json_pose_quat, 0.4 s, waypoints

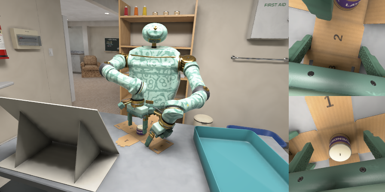R 541 34 53, -1 1 -100, -51 -86 0, 102. L 566 135 15, -22 -38 -90, -86 51 0, 97. Base. Camera 1225 258 441, -92 -26 -29, -28 96 3
{"right": {"position": [0.541, 0.034, 0.053], "rotation": [0.003, -0.965, 0.263, 0.004], "gripper": 0.102}, "left": {"position": [0.566, 0.135, 0.015], "rotation": [0.196, 0.482, -0.846, 0.112], "gripper": 0.097}, "base": [0.000, 0.000, 0.000]}

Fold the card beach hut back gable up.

{"right": {"position": [0.602, 0.001, 0.023], "rotation": [0.003, -0.966, 0.259, 0.002]}, "left": {"position": [0.566, 0.135, 0.014], "rotation": [0.196, 0.482, -0.847, 0.110], "gripper": 0.095}}
